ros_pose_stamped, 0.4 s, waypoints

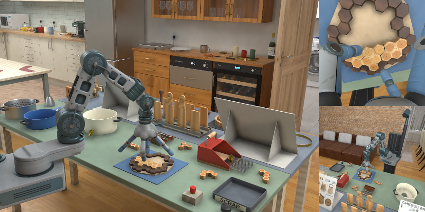R 547 -72 69, 0 -1 -100, -68 -73 0, 59, tips 0 -39 158, 121 0 141, 0 39 158, -122 0 140. Base. Camera -206 -1278 765, 54 78 -31, 82 -57 0
pose: {position: {x: 0.5470, y: -0.0723, z: 0.0691}, orientation: {x: 0.930, y: -0.367, z: 0.003, w: 0.003}}
gripper: {position: 0.0590}
thumb: {thumb_x: 0.0000, thumb_y: -0.0387, thumb_z: 0.1577}
index: {index_x: 0.1211, index_y: 0.0000, index_z: 0.1409}
middle: {middle_x: 0.0000, middle_y: 0.0394, middle_z: 0.1578}
ring: {ring_x: -0.1219, ring_y: 0.0000, ring_z: 0.1400}
base: {forward: 0.0000, left: 0.0000, turn_left: 0.000}

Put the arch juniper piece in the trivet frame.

pose: {position: {x: 0.5469, y: -0.0727, z: 0.0825}, orientation: {x: 0.931, y: -0.366, z: 0.002, w: 0.003}}
gripper: {position: 0.0589}
index: {index_x: 0.1239, index_y: 0.0000, index_z: 0.1382}
middle: {middle_x: 0.0000, middle_y: 0.0393, middle_z: 0.1578}
ring: {ring_x: -0.1236, ring_y: 0.0000, ring_z: 0.1388}
